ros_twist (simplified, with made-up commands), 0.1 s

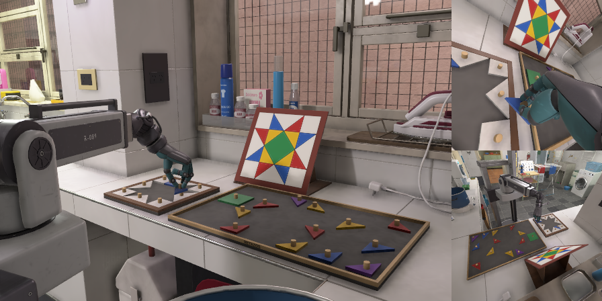R 632 14 939, 1 -1 -100, 68 -73 1, 7, tips 16 38 121, 24 60 122, 6 59 123, -8 30 71, -17 31 63. Base. Camera -388 -659 1307, 87 44 -21, 44 -90 -3

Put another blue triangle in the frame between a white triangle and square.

twist: {linear: {x: -0.024, y: 0.189, z: -0.027}, angular: {x: 0.01, y: -0.03, z: 0.12}}
gripper: {position: 0.000}
thumb: {thumb_x: 0.000, thumb_y: 0.000, thumb_z: 0.000}
index: {index_x: 0.000, index_y: 0.000, index_z: 0.000}
middle: {middle_x: 0.000, middle_y: 0.000, middle_z: 0.000}
ring: {ring_x: 0.000, ring_y: 0.000, ring_z: 0.000}
little: {little_x: 0.000, little_y: 0.000, little_z: 0.000}
cmd_vel: {linear: {x: 0.000, y: 0.000}, angular: {z: 0.00}}
